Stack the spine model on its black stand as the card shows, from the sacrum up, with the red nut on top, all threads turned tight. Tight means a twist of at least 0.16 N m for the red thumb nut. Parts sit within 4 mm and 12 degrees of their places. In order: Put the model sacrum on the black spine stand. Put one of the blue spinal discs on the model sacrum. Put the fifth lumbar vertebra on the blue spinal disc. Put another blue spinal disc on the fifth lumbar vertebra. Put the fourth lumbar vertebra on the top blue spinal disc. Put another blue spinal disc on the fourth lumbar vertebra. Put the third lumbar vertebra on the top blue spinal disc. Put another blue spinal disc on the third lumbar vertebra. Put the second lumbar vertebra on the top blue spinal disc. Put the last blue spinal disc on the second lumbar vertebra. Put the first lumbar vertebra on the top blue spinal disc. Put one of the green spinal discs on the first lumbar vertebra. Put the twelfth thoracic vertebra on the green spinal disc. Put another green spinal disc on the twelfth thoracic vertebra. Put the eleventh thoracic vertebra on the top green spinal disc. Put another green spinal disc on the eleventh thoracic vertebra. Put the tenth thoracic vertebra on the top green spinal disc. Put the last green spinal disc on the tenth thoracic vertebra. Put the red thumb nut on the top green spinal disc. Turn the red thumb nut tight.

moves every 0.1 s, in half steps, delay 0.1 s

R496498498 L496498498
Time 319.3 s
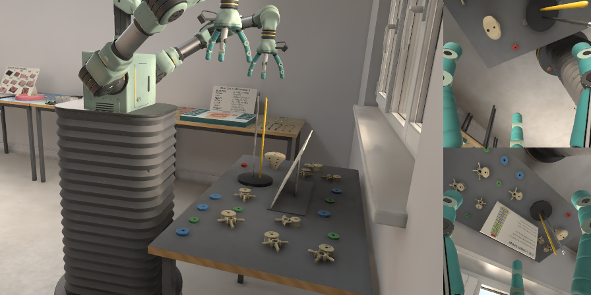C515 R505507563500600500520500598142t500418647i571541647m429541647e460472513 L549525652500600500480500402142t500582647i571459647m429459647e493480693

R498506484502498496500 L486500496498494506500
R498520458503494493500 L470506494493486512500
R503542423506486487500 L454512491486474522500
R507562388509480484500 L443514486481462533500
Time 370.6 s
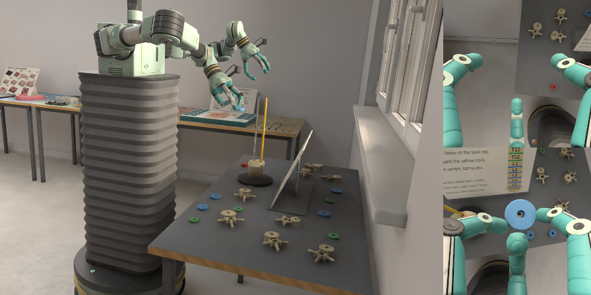C515 R516552590553577464427521435036t500479633i531518648m518490595e458485549 L550525703560580496520480404090t500556646i549471647m461477647e500503769

R563430616500476500500
R557446596500482500500
R545462572501488498500
R530476546
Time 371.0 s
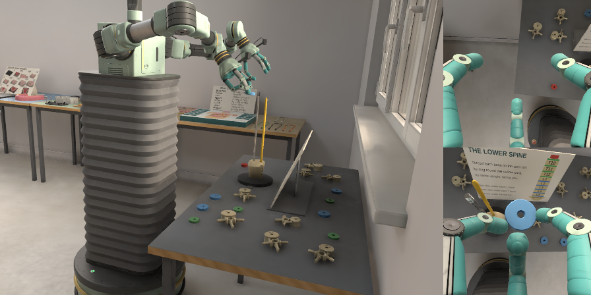C515 R527540610558577472437520425036t500479633i531518648m518490595e467478563 L551525703560580495520480404090t500556646i549471647m461477647e500503769

R518484529501496498500
R509490515
R502494505
hold
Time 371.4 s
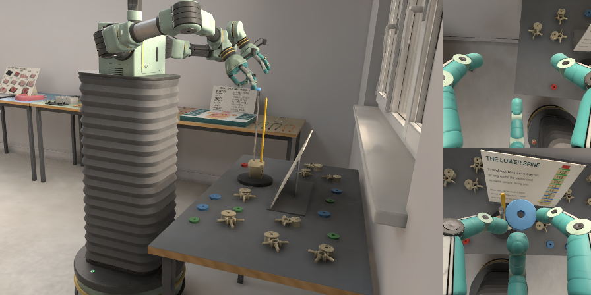C515 R532537616559577474439521423036t500479633i531518648m518490595e470477568 L551525703560580495520480404090t500556646i549471647m461477647e500503769

hold
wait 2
R495498496
R496498494
hold
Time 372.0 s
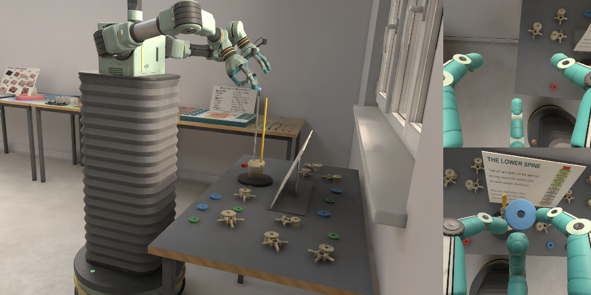C515 R532537616559577474440521423036t500479633i531518648m518490595e470477568 L551525703560580495520480404090t500556646i549471647m461477647e500503769

hold
hold
R507496514
R516496529500502500500
R520498535
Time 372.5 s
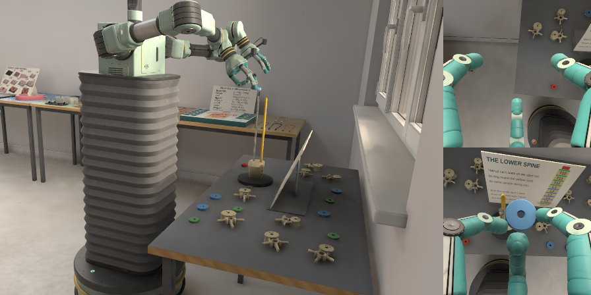C515 R532537616559577474440521423036t500479633i531518648m518490595e470477568 L550525703560580495520480404090t500556646i549471647m461477647e500503769

R518502529
R508506517501502498500
R502508505
R498510499
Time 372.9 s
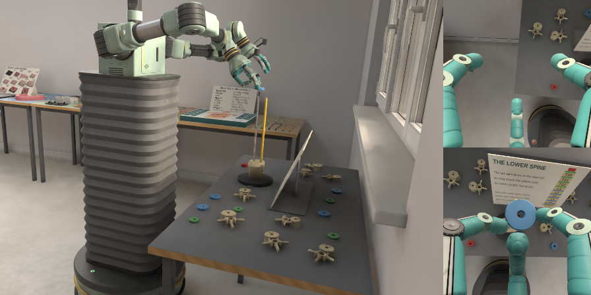C515 R536538622558577474439520424036t500479633i531518648m518490595e473478574 L551525703560580495520480404090t500556646i549471647m461477647e500503769

R496512498
R496512498
R496514500
R496520500
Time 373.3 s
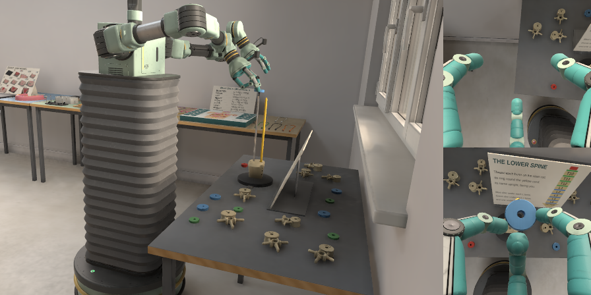C515 R536540622559577474439521424036t500479633i531518648m518490595e473479574 L550525703560580495520480404090t500556646i549471647m461477647e500503769

R496532500
R496554498
R496578498
R496604498
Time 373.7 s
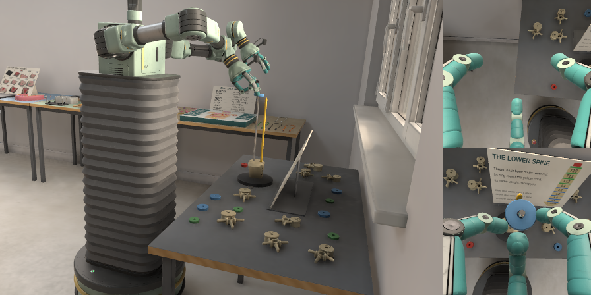C515 R536545622559577474439521424036t500479633i531518648m518490595e474483574 L551525703560580495520480404090t500556646i549471647m461477647e500503769

R496620498
R496628498
R496630498e507608509
R496632500e502610512
